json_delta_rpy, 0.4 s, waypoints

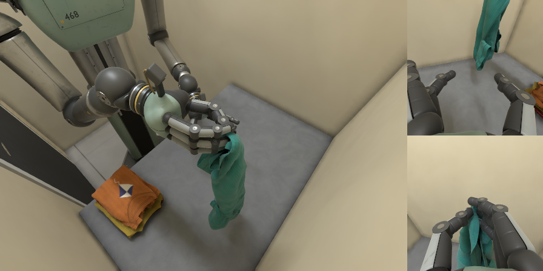R 685 -5 519, 93 36 -4, 36 -93 1, 0, tips 0 -11 144, 23 -4 145, 0 6 149, -23 0 145. L 520 121 214, 92 -29 -25, -30 -95 0, 74, tips 0 47 145, 23 -102 129, 0 -45 147, -23 -103 129. Base. Camera 808 -147 785, -44 36 -82, 65 76 -2

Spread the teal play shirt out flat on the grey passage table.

{"right": {"position": {"x": -0.1, "y": 0.4, "z": 0.2}, "rotation": {"roll": 0.0, "pitch": 0.0, "yaw": 0.1}, "thumb": {"thumb_x": 0.0, "thumb_y": 4.5, "thumb_z": -1.9}, "index": {"index_x": 0.0, "index_y": 0.2, "index_z": 0.0}, "middle": {"middle_x": 0.0, "middle_y": -9.8, "middle_z": -4.4}, "ring": {"ring_x": 0.0, "ring_y": -0.7, "ring_z": -0.4}}, "left": {"position": {"x": 12.8, "y": -18.6, "z": -14.7}, "rotation": {"roll": -0.5, "pitch": -0.8, "yaw": 2.5}, "thumb": {"thumb_x": 0.0, "thumb_y": -0.4, "thumb_z": -0.1}, "index": {"index_x": 0.0, "index_y": 0.2, "index_z": 0.2}, "middle": {"middle_x": 0.0, "middle_y": -0.2, "middle_z": -0.1}, "ring": {"ring_x": 0.0, "ring_y": -0.2, "ring_z": -0.1}}, "base": {"forward": -0.1, "left": 0.0, "turn_left": 0.0}}
